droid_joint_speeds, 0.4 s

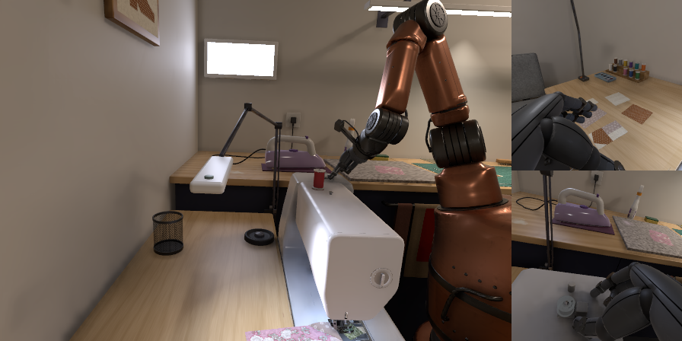R joints -10 8 -28 142 110 -71 28, 223 -418 986, 22 -54 -82, -93 -37 -1, 19, tips 13 17 105, 13 62 106, 5 37 62, -8 34 55. L joints -3 35 5 132 8 -46 29, 516 54 954, 41 -61 -68, -87 -48 -9, 81, tips 13 10 103, 18 -89 104, 3 -89 105, -11 -90 102. Torso joints 98. Camera 972 -2 1171, -70 -68 -22, -70 71 4

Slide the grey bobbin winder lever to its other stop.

[0.06, -0.06, -0.06, 0.05, -0.11, 0.04, -0.02, 0.76, 0.000, 0.000, 0.000, 0.000, 0.000, 0.000, 0.000, 0.000, 0.000, 0.000, 0.000, 0.000, -0.01, 0.00, 0.00, 0.00, 0.01, 0.00, 0.00, 0.00, 0.000, 0.000, 0.000, 0.000, 0.000, 0.000, 0.000, 0.000, 0.000, 0.000, 0.000, 0.000, 0.000]
